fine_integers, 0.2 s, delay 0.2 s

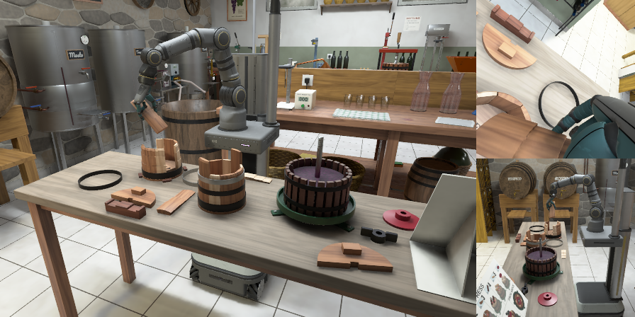R 427 -201 250, -38 4 -93, 85 -37 -36, 32, tips 13 8 104, 13 69 105, 6 37 53. Base. Camera 1378 585 514, -86 -36 -36, -39 92 0
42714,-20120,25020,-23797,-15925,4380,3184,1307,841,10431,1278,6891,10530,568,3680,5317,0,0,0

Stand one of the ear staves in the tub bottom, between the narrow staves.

44527,-14094,24998,-25316,-16702,8097,1685,1433,2590,10224,1466,5116,10226,566,3682,5308,-3,2,1
